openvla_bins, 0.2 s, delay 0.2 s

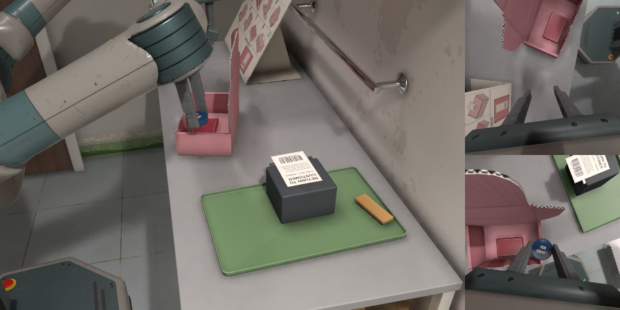R -84 -94 1119, 20 84 51, -30 55 -78, 52. L -98 -334 1365, 4 83 56, -90 27 -33, 60. Base. Camera 1412, -4 -82 -57

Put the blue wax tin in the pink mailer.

129 125 159 127 119 122 77 128 128 128 128 128 128 120 128 128 128
